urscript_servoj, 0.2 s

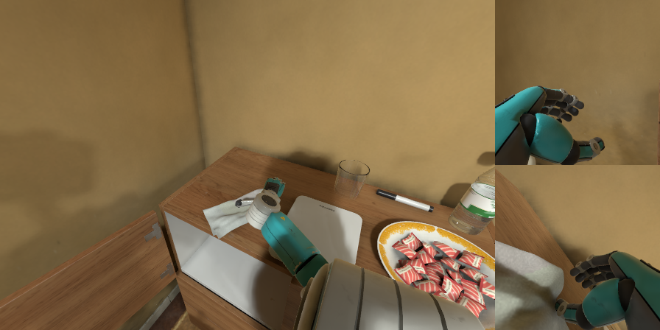R joints 1 32 30 86 -34 -56 69, 265 -523 821, 12 -57 -81, 16 -79 59, 28, tips 9 13 82, 14 50 83, 3 51 82, -8 51 80, -18 52 72. L joints -19 19 5 106 65 3 5, 338 210 792, 76 -44 -47, -64 -63 -44, 35, tips 10 -9 82, 14 -53 83, 2 -54 83, -8 -54 80, -18 -55 72. Torso joints 313. Head -60 33. Camera 89 -78 1223, 42 -73 -55, -87 -50 0
servoj([0.0144, 0.5533, 0.5155, 1.5047, -0.5878, -0.9751, 1.2027]) # right
rq_move(143) # right
set_thumb([0.009, 0.013, 0.082]) # right
set_index([0.014, 0.050, 0.083]) # right
set_middle([0.003, 0.051, 0.082]) # right
set_ring([-0.008, 0.051, 0.080]) # right
set_little([-0.018, 0.052, 0.072]) # right
servoj([-0.3235, 0.3285, 0.0839, 1.8425, 1.1386, 0.0490, 0.0828]) # left
rq_move(115) # left
set_thumb([0.010, -0.009, 0.082]) # left
set_index([0.014, -0.053, 0.083]) # left
set_middle([0.002, -0.054, 0.083]) # left
set_ring([-0.008, -0.054, 0.080]) # left
set_little([-0.018, -0.055, 0.072]) # left
set_torso([0.313])
set_head([-1.0465, 0.5762])

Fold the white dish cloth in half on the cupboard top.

servoj([0.0677, 0.5634, 0.4896, 1.4511, -0.6049, -0.9660, 1.2090]) # right
rq_move(131) # right
set_thumb([0.011, 0.010, 0.083]) # right
set_middle([0.003, 0.050, 0.083]) # right
set_ring([-0.008, 0.050, 0.080]) # right
set_little([-0.018, 0.051, 0.072]) # right
servoj([-0.3242, 0.3280, 0.0846, 1.8436, 1.1386, 0.0485, 0.0826]) # left
rq_move(116) # left
set_middle([0.002, -0.053, 0.083]) # left
set_ring([-0.008, -0.053, 0.080]) # left
